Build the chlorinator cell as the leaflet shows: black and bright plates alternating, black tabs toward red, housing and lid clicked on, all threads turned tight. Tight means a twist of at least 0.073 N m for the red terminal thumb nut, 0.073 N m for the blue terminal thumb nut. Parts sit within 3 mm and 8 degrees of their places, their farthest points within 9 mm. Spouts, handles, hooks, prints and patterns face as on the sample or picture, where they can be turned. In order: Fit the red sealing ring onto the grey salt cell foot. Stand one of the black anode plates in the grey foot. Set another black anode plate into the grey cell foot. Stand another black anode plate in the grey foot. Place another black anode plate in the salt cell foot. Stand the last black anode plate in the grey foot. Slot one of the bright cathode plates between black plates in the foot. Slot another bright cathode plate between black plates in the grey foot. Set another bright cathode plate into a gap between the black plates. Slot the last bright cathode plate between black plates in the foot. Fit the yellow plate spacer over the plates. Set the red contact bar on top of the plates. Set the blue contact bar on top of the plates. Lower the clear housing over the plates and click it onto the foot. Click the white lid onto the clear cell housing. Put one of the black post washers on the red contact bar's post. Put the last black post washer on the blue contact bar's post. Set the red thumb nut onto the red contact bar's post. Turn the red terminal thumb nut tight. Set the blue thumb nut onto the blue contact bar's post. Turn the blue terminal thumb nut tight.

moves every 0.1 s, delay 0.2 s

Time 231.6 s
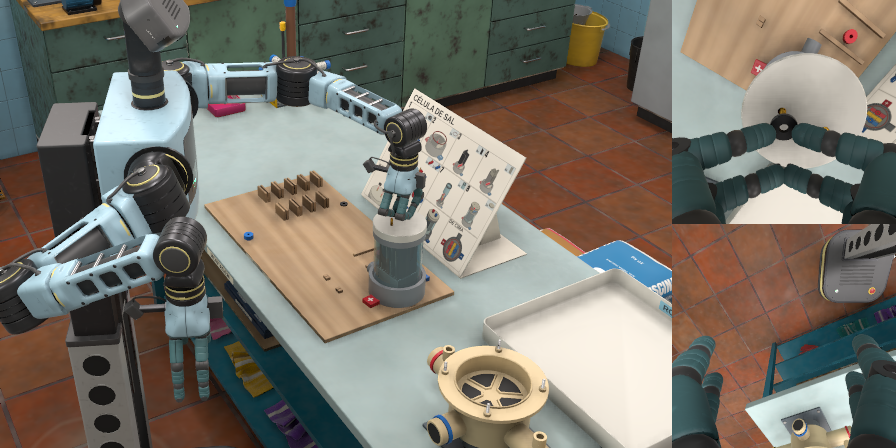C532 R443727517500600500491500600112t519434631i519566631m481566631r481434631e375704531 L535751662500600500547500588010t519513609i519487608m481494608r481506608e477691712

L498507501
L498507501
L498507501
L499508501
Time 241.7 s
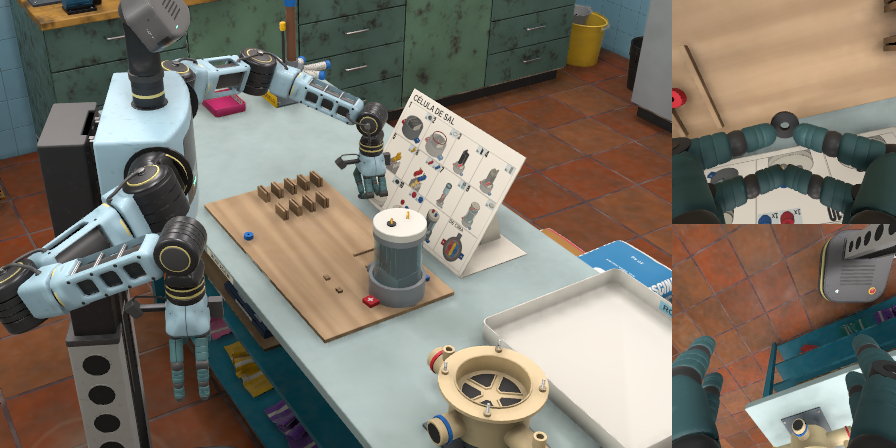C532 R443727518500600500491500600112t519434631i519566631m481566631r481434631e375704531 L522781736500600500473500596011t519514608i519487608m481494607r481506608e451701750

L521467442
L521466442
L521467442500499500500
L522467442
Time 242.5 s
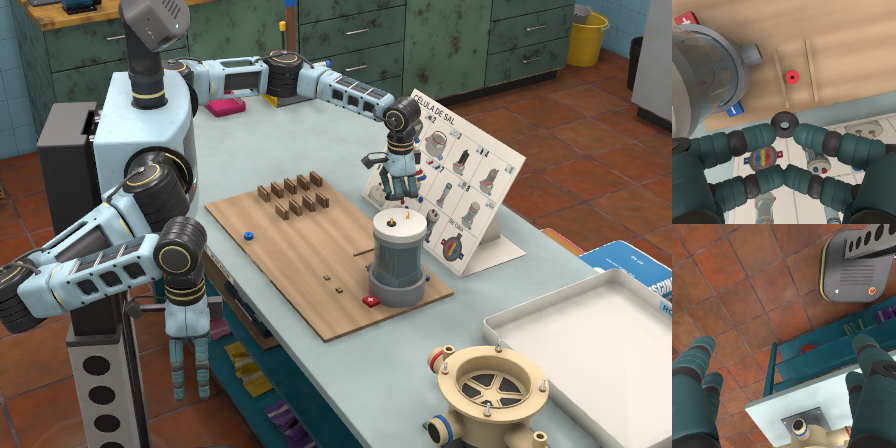C532 R443727517500600500491500600112t519434631i519566631m481566631r481434631e375704531 L537760699500600500472500596011t519514608i519487608m481494607r481506608e469695732

L517479452500499499500
L513486462
L509492472
hold
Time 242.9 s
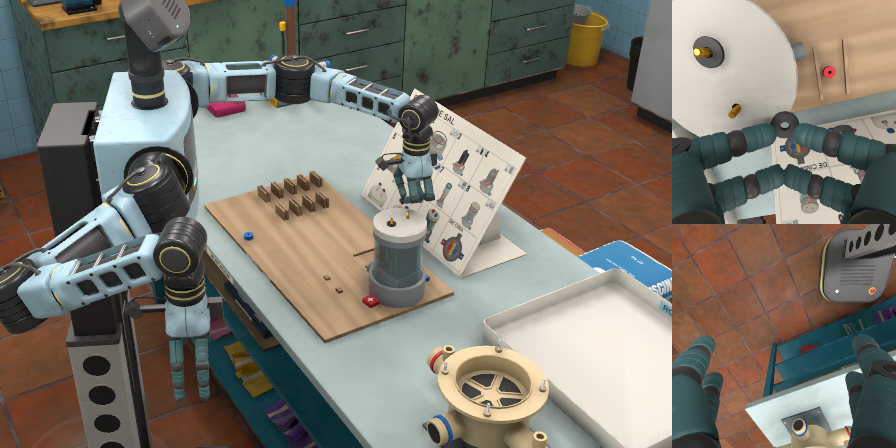C532 R443727517500600500491500600112t519434631i519566631m481566631r481434631e375704531 L544752681500600501471499596011t519514608i519487608m481494607r481506608e476692716

L502498493
hold
hold
hold
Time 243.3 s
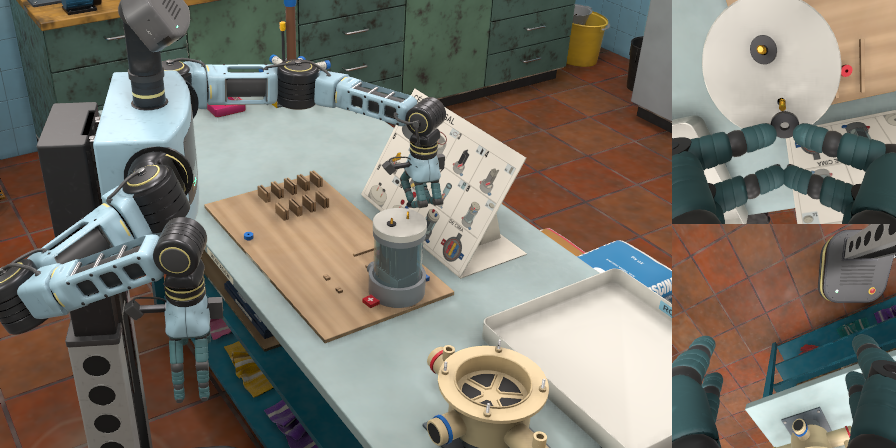C532 R443727517500600500491500600112t519434631i519566631m481566631r481434631e375704531 L546750674500600501471499596011t519514608i519487608m481494607r481506608e478691708

hold
L498500501
L496501500
L494501500
L493502499499500500500
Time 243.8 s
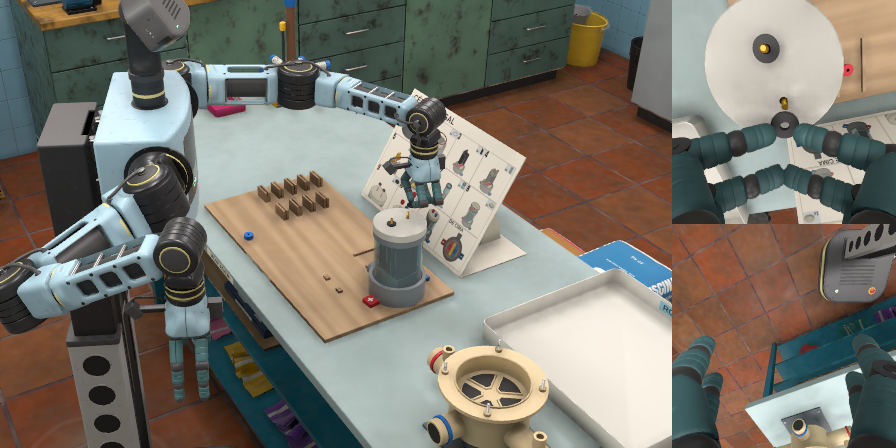C532 R443727517500600500491500600112t519434631i519566631m481566631r481434631e375704531 L546750674500600501471500596011t519514608i519487608m481494607r481506608e478691708

L493503499
L494504499
L496506500
L497507501
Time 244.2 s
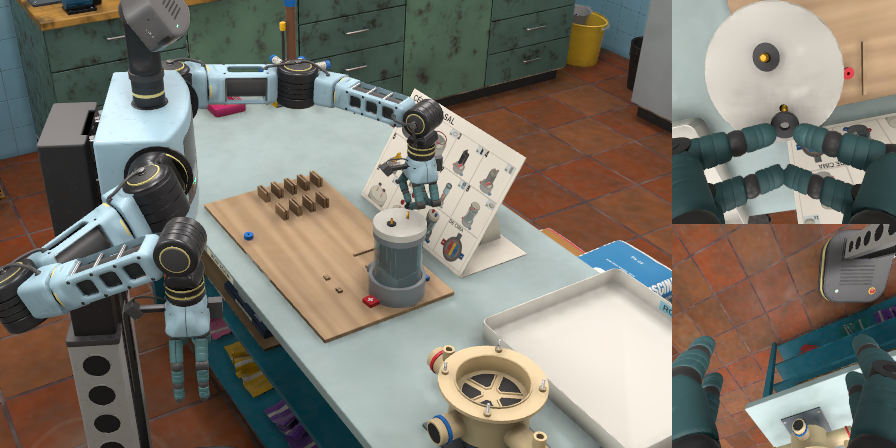C532 R443727517500600500491500600112t519434631i519566631m481566631r481434631e375704531 L545750673500600500471500596011t519514608i519487608m481494607r481506608e477692710

L498507501
L498507501
L499507501
L499507501
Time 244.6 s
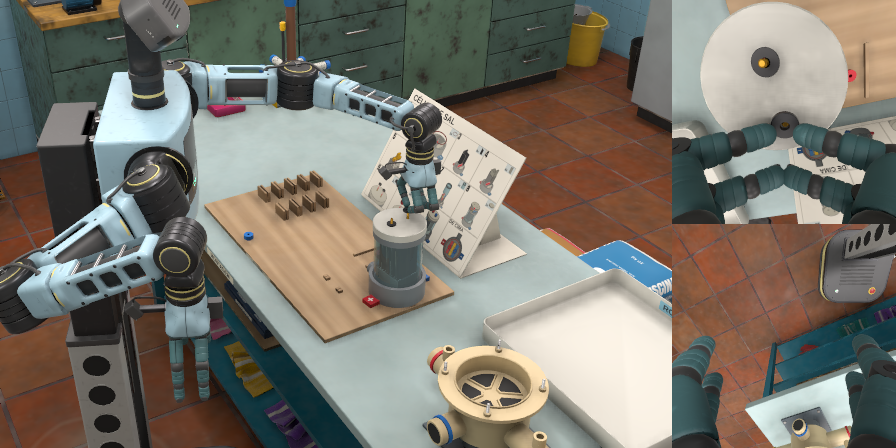C532 R443727517500600500491500600112t519434631i519566631m481566631r481434631e375704531 L544752673500600500471500596011t519514608i519487608m481494607r481506608e477693710

L499499501
hold
hold
hold
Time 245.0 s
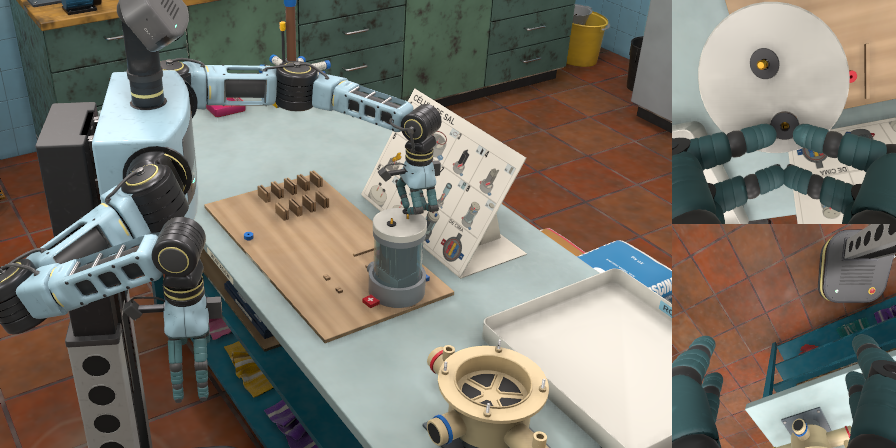C532 R443727517500600500491500600112t519434631i519566631m481566631r481434631e375704531 L544753673500600500471500596011t519514608i519487608m481494607r481506608e477693710

hold
hold
L499496502
L499493502
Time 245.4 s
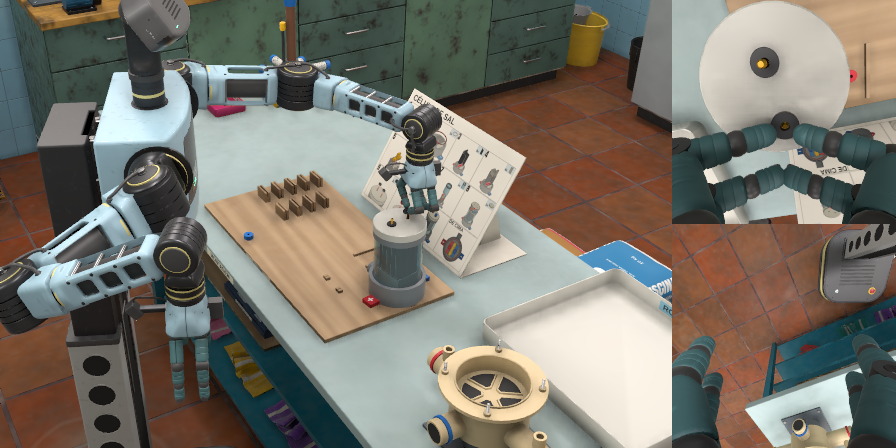C532 R443727517500600500491500600112t519434631i519566631m481566631r481434631e375704531 L544753673500600500471500596011t519514608i519487608m481494607r481506608e477693710

L499492501
hold
hold
hold
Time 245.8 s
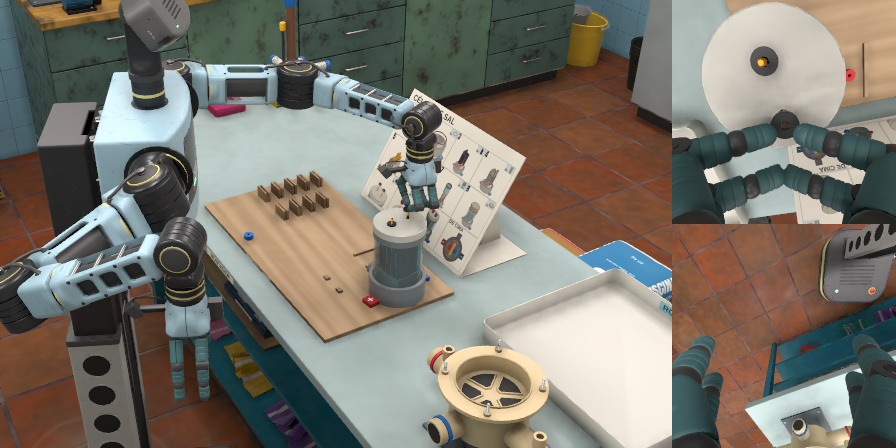C532 R443727517500600500491500600112t519434631i519566631m481566631r481434631e375704531 L544751673500600500471500596010t519514608i519487608m481494607r481506608e477692711

hold
L501497502
L503495503
L505494503500501500500
L505496503
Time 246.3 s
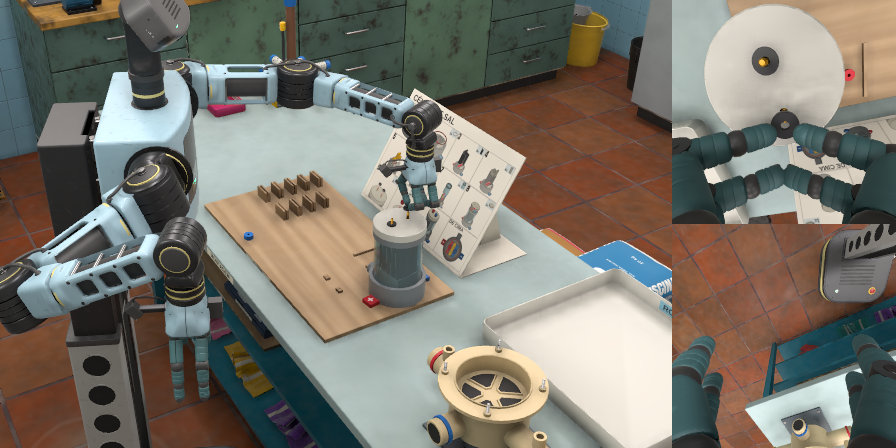C532 R443727517500600500491500600112t519434631i519566631m481566631r481434631e375704531 L545751673500600500471500596010t519514608i519487608m481494607r481506608e477692710

L504498502
hold
hold
hold
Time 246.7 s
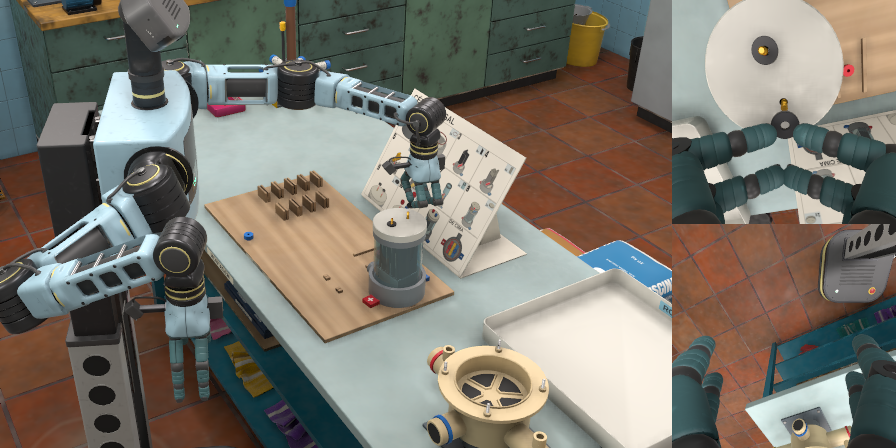C532 R443727517500600500491500600112t519434631i519566631m481566631r481434631e375704531 L546750674500600500472500596010t519514608i519487608m481494607r481506608e478691708

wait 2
L497500500
L494501500
L493501499
L492502499
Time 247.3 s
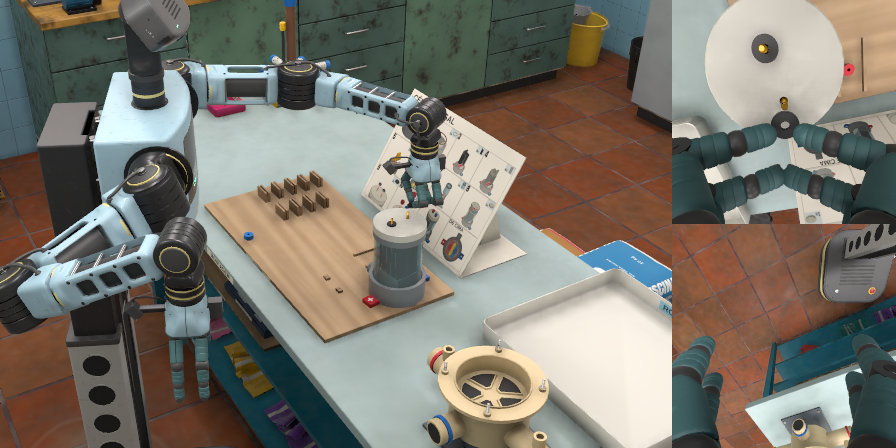C532 R443727517500600500491500600112t519434631i519566631m481566631r481434631e375704531 L546750673500600500472500596010t519514608i519487608m481494607r481506608e478691708

L494503499
L495505500
L497506500500500501500
L498507501
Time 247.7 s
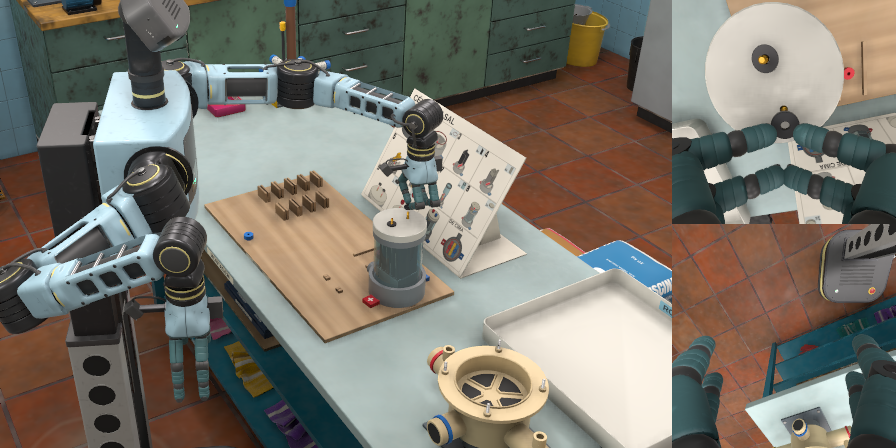C532 R443727517500600500491500600112t519434631i519566631m481566631r481434631e375704531 L545751673500600500472500596010t519514608i519487608m481494607r481506608e477692710

L499507501
L499507501
L499507501
L498507501
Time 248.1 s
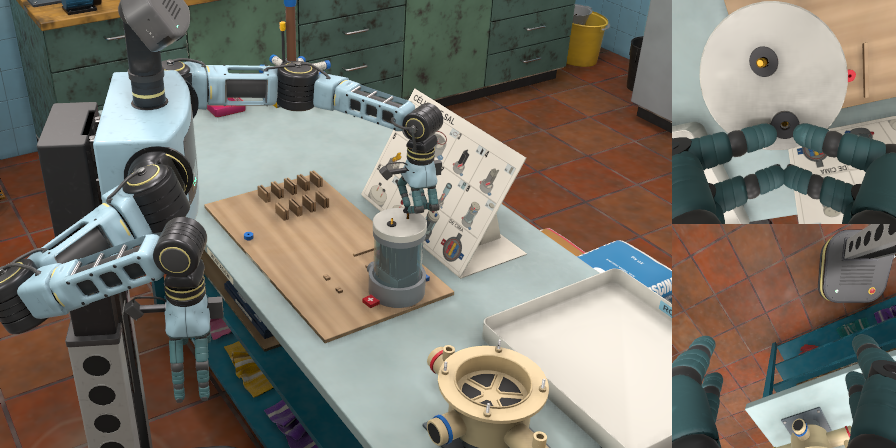C532 R443727517500600500491500600112t519434631i519566631m481566631r481434631e375704531 L544753673499600500472500596010t519514608i519487608m481494607r481506608e477693709

L498507501
L498507501
L499507501
L499506501
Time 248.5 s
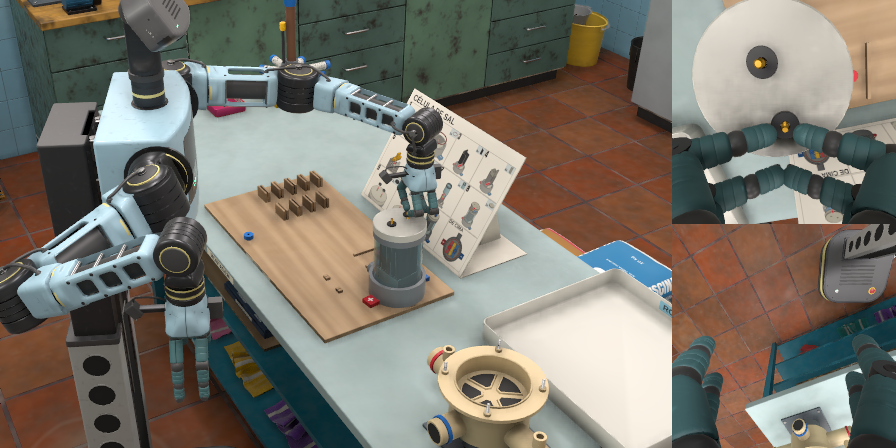C532 R443727517500600500491500600112t519434631i519566631m481566631r481434631e375704531 L544755673499600500472500596010t519514608i519487608m481494607r481506608e477694709

L499504501
hold
hold
Li500502499m500503499r500497499
